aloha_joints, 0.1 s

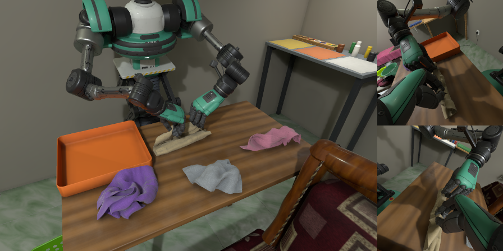R joints 60 23 -38 75 81 -96 -46, 525 -87 78, -25 -1 -97, 6 100 -3, 0, tips 16 45 122, 21 58 125, 4 55 124, -12 52 121, -28 54 109. L joints 66 22 -50 74 88 -87 -41, 519 28 79, -27 0 -96, -7 100 2, 0, tips 16 -45 121, 21 -58 124, 4 -58 124, -13 -55 122, -28 -57 110. Torso joints 199. Base. Camera 1140 -333 541, -73 38 -56, 46 89 1
[1.156, 0.379, -0.871, 1.289, 1.531, -1.525, -0.718, 0.00, 0.016, -0.045, 0.121, 0.021, -0.058, 0.124, 0.004, -0.058, 0.124, -0.013, -0.055, 0.122, -0.028, -0.057, 0.110, 1.052, 0.404, -0.657, 1.311, 1.416, -1.672, -0.811, 0.00, 0.016, 0.045, 0.122, 0.021, 0.058, 0.125, 0.004, 0.055, 0.124, -0.012, 0.052, 0.121, -0.028, 0.054, 0.109, 0.199, 0.000, 0.000, 0.000]

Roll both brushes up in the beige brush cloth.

[1.189, 0.330, -0.876, 1.169, 1.533, -1.540, -0.768, 0.00, 0.017, -0.048, 0.120, 0.020, -0.055, 0.123, 0.004, -0.058, 0.124, -0.013, -0.055, 0.122, -0.027, -0.057, 0.110, 1.090, 0.367, -0.664, 1.200, 1.415, -1.675, -0.850, 0.00, 0.016, 0.050, 0.120, 0.021, 0.052, 0.123, 0.004, 0.054, 0.123, -0.012, 0.052, 0.122, -0.028, 0.054, 0.109, 0.199, 0.000, 0.000, 0.000]
